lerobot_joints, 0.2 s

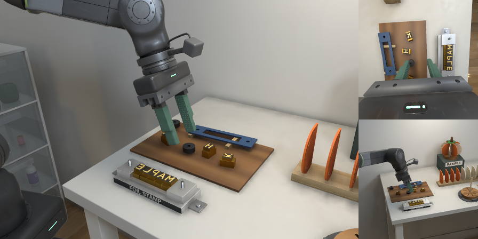R joints -20 16 89 -13 61 -138, 531 61 866, 31 -9 -95, -29 -96 0, 48. Torso joints 196. Camera 688 -443 1144, -27 86 -43, 96 28 -4
{"j1.pos": -20.4, "j2.pos": 15.5, "j3.pos": 89.3, "j4.pos": -12.8, "j5.pos": 60.6, "j6.pos": -137.6, "grip.pos": 44, "t1.pos": 196.4}

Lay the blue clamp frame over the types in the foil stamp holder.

{"j1.pos": -27.6, "j2.pos": 18.0, "j3.pos": 91.7, "j4.pos": -26.8, "j5.pos": 50.6, "j6.pos": -122.6, "grip.pos": 44, "t1.pos": 196.4}
